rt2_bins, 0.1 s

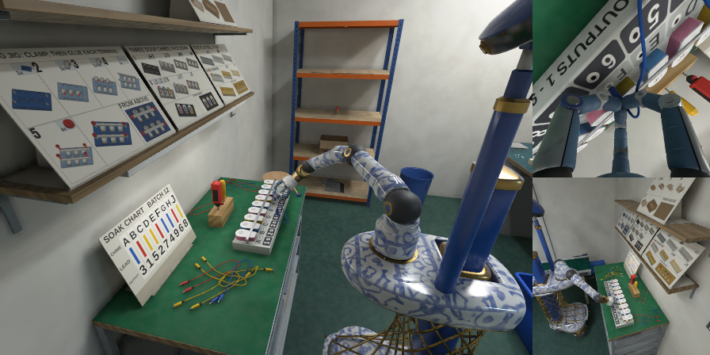R 580 -448 75, 69 22 -69, 63 30 72, 1, tips 0 -8 130, 10 4 133, -7 3 133. Base. Camera 305 870 837, 21 -87 -43, -97 -24 0

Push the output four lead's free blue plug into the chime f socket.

0 127 128 127 128 128 128 255 128 128 128 128 128 128 128 128 128 128 128 128
